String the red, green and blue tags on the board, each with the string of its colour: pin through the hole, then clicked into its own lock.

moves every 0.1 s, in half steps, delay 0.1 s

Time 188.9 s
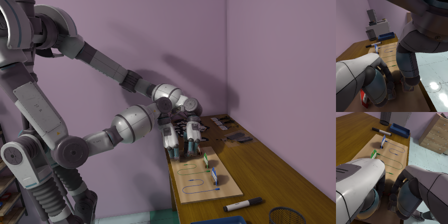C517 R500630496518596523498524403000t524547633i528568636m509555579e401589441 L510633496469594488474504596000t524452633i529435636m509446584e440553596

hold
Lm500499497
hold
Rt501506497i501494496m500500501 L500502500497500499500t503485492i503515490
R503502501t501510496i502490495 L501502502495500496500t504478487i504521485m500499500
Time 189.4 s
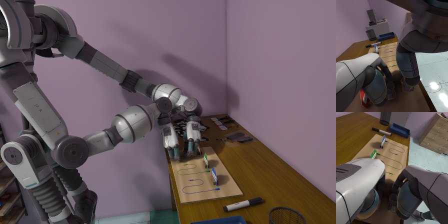C517 R500630496518596523498524403000t524547633i528568636m509555579e401589441 L510633496469594488474504596000t524452633i528435636m509445580e440553596

Rt501510495 L501500502494500494500t504478486i504521484
R503502501t501511495i502489494m500500499 L501498502494502492500i505521484m500499499
R504502500 L499498503493500490500t504479487i504520485
Rt501512494i501487493 L499498503493500490500t503483490i503516488m500499498
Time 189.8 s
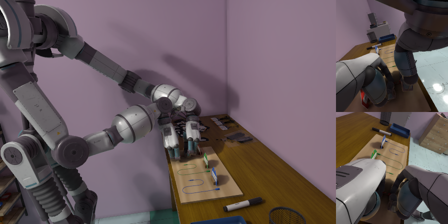C517 R501630496518596523498523403000t525548633i528568636m509555580e401589441 L510633496473595484475509596000t523451634i528436636m509444580e438554597

R503502501t502515492i502485491 L499498503494500492500t503487493i503513492m500499497
Rt503517490i504483489 L501496502494500494500t502489494i502511493m500500498
Rt503519489i504481487 L498498501495500496500m500501500
Rt503521488i504479486 L498500501
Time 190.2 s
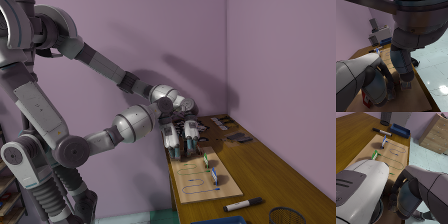C517 R501630496518596523498523403000t524548633i528568636m509555579e401589442 L511632496479596480475514596000t523451634i528435636m509443577e435555600

Rt504522487i505478485
hold
Rt504523486
hold
